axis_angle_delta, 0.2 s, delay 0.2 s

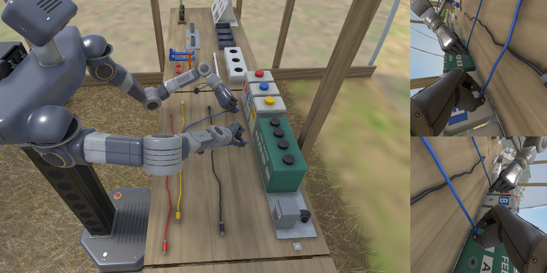R 642 22 54, 71 0 -70, -1 100 0, 3, tips 15 34 124, 16 59 125, 7 45 63, -10 43 56, -22 42 51. L 642 239 56, 72 1 -70, -1 100 0, 3, tips 15 -34 124, 16 -60 125, 6 -44 64, -10 -42 56, -22 -41 51. Base. Camera 448 -692 845, 4 69 -72, 100 -5 0

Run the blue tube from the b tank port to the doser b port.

right position: 0.9 0.0 0.0; rotation: -0.04 1.00 0.01 0.6; gripper: 0.0; thumb: 0.2 1.8 -0.6; index: 0.3 -1.6 -0.6; middle: 0.0 0.0 0.0; ring: 0.0 0.0 0.0; little: 0.1 -0.1 0.0
left position: 0.9 0.0 0.0; rotation: 0.23 0.96 -0.19 1.3; gripper: 0.0; thumb: 0.1 -1.5 -0.5; index: 0.2 1.4 -0.5; middle: 0.0 -0.1 -0.1; ring: 0.0 -0.1 0.0; little: 0.1 0.0 0.0
base: 0.0 0.0 0.0
